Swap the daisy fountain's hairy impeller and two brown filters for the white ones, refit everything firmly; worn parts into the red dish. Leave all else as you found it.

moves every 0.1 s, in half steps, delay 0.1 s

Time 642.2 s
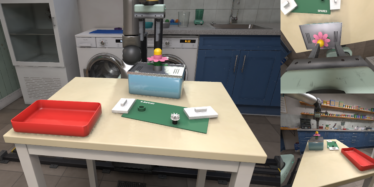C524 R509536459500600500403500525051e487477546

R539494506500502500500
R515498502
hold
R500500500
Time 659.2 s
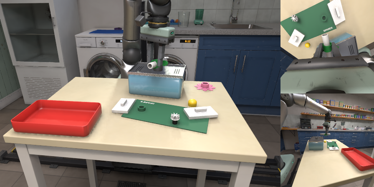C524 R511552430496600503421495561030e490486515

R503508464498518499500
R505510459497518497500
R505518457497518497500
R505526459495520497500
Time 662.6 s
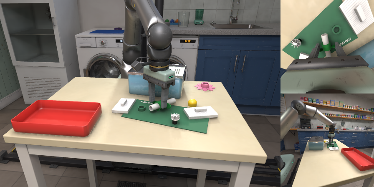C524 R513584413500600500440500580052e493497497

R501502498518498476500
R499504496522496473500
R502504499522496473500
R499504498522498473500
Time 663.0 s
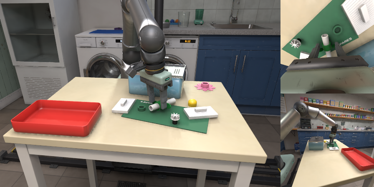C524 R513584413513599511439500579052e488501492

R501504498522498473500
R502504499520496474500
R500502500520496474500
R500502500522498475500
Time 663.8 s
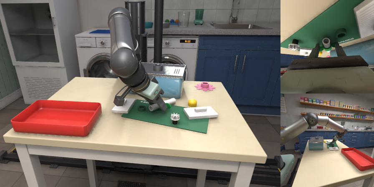C524 R514585413548577542435499576052e477519476

R502502501520498476500
R500502500512498484500
hold
hold
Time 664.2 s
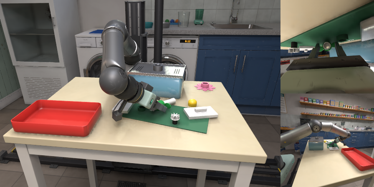C524 R514586413559562552433500575052e473530470

hold
R500500500500500500460
R500500500500500500460
R500500500500500500469
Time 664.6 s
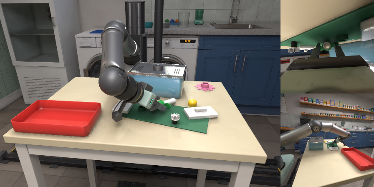C524 R514586413559561552433500575031e473530470

hold
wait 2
R498486499494500508500
R495472497488500516500
R492468494482500519500
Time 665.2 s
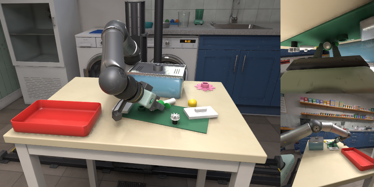C524 R513585413558564551433500575030e473528471

R486474487479500522500
R482476486478500525500
R481478484478500527500
R476480482478500527500
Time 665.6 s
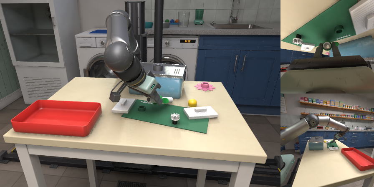C524 R511579411546579541433500575030e477519476

R476480480476500525500
R473480478476500525500
R471482479478500525500
R471484477478500525500
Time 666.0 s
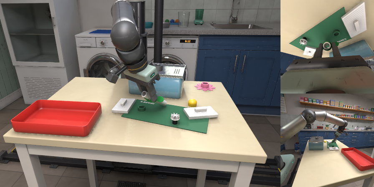C524 R505574406528593525433500575030e481512481

R471482477478500527500
R471484477478500527500
R471488477478500525500
R471488477476500525500
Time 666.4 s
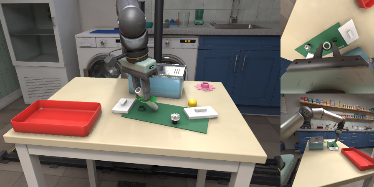C524 R498571401509599509433499575030e485507486

R471490477476500525500
R473492478478500525500
R473496478478500527500
R476500480476500527500
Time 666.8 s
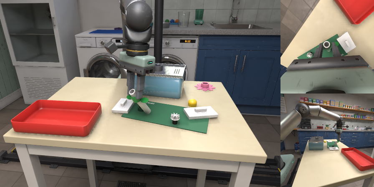C524 R492568396491599492433500575030e488502491

R476502482476500527500
R477506484476500527500
R481510484476500527500
R484510488476500527500
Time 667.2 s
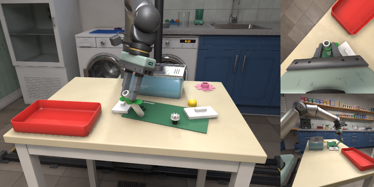C524 R487567392472593475433500574030e493498496

R489510491478500527500
R495508495486500516500
hold
hold
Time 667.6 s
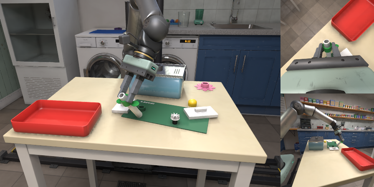C524 R485568390458582462433500574030e499496499

hold
R500498500495502505500
R499490498491502511500e508492508
R498486499486500518500
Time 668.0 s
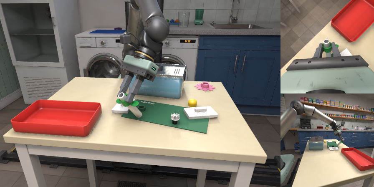C524 R485567390455580460433500575030e499496500

R496488499481500522500
R498490499479500522500
R497492497480500524500
R497492497478500525500
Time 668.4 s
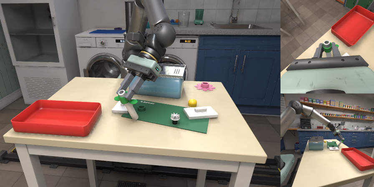C524 R484565390444566450433500574030e504494503

R497494497476500525500
R498494499478502525500
R499496498482502524500
R500498500487500514500
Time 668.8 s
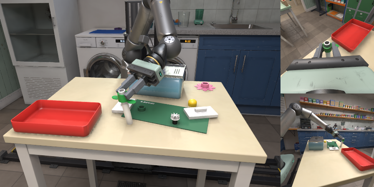C524 R484563389433545441434500575030e513496505

hold
R498498501500500500500
hold
R500500500
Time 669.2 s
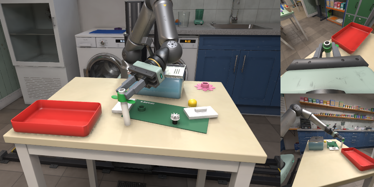C524 R484563389432540439433500575030e516497505

hold
R502504501
R507506502
R512504505
R515506508
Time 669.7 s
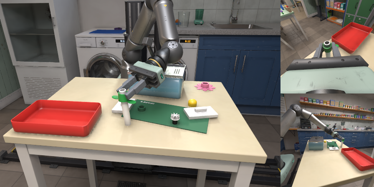C524 R484563389431539439433500575030e517497505

hold
hold
hold
R500502500
R500498500
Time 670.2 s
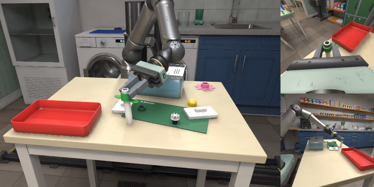C524 R486563390431539439433500575030e517497505

R500492500
R500486500
R500490500
R500496500
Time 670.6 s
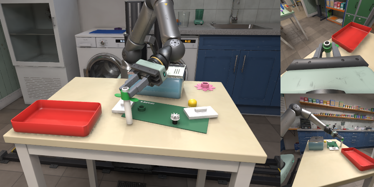C524 R486562390432540439433500575030e517496506

hold
hold
hold
R500500500500500500508
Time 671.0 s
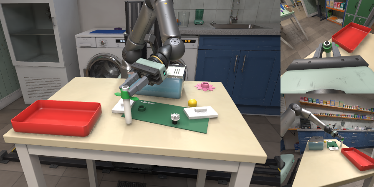C524 R486561390432540439433500575030e516496506

hold
hold
hold
R500500500500500500508
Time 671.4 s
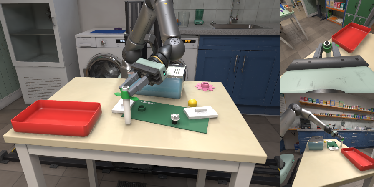C524 R486561390432540439433500575031e516496506

hold
hold
R501504496500500500490
R500510492
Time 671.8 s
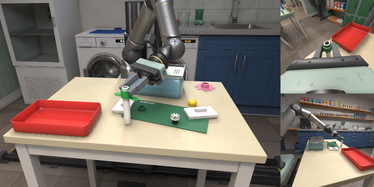C524 R486561390432540439433500575031e516496506

R498512492
R499510498
R500510500500508500500
R500512500500516500500
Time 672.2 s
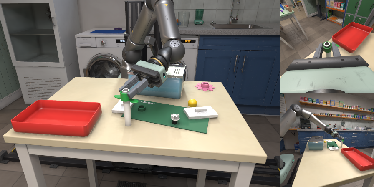C524 R486563389432540439433500575030e517497505

R498514501502518499500
R498516501502516499500
R498516501502512499500
hold
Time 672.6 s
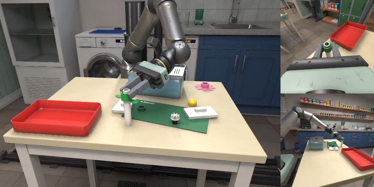C524 R486563389425539447442500582030e519501501

hold
hold
hold
hold
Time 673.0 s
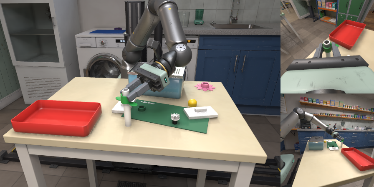C524 R486565389424540449445500583030e520502500

R499506498
R499516498
R499524498
R499528498
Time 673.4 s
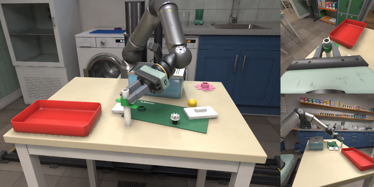C524 R486567389424540449445500583030e520503499

R499528498
R500522500
R500512500
hold
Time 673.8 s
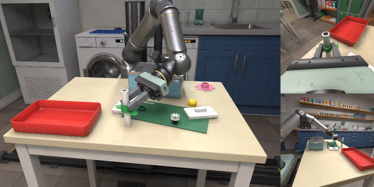C524 R486572389424540449445500583030e521505497

hold
hold
R500500500500500500524
hold
hold
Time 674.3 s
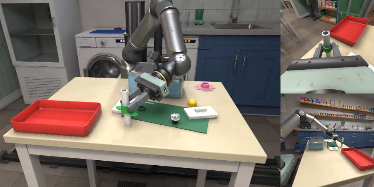C524 R486572389424540449445500583048e521505497

hold
hold
hold
hold
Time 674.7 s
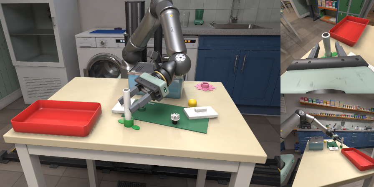C524 R486572389424540449445500583054e521505497

hold
hold
hold
hold
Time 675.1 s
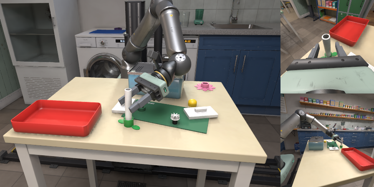C524 R486572389424540449445500583054e521505497

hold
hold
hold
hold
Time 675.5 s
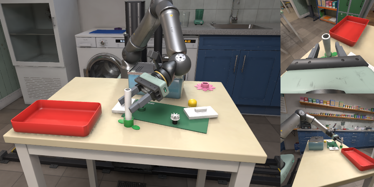C524 R486572389424540449445500583054e521505497

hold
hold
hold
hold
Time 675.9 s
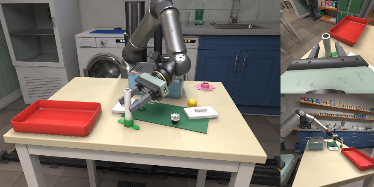C524 R486572389424540449445500583054e521505497

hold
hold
R510490506501498498500
R520478513505496496500
R533458522511492493500
